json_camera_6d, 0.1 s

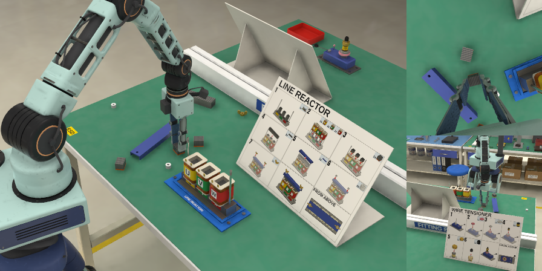R -77 19 1831, -1 79 61, 51 53 -68, 31. Base. Camera 1165, 0 -80 -61
{"arm": {"position": [-0.077, 0.019, 1.831], "rotation": [0.861, -0.305, 0.407, 0.509, 0.526, -0.681], "gripper": 0.031}, "base": [0.000, 0.000, 0.000]}

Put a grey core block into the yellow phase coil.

{"arm": {"position": [-0.077, 0.007, 1.823], "rotation": [0.861, -0.305, 0.408, 0.509, 0.526, -0.681], "gripper": 0.018}, "base": [0.000, 0.000, 0.000]}
